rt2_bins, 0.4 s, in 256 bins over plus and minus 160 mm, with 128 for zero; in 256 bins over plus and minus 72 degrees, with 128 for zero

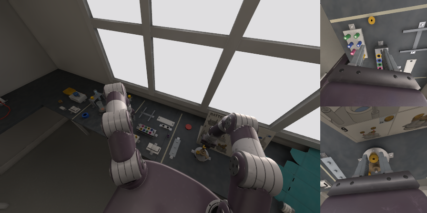R 460 -132 77, 0 -1 -100, -2 -100 1, 32. L 390 483 129, -1 -1 -100, 95 -31 -1, 50. Base. Camera 15 35 916, 60 28 -75, 42 -91 0

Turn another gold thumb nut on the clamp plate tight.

0 128 128 128 128 128 128 211 128 128 128 128 128 128 118 128 128 128
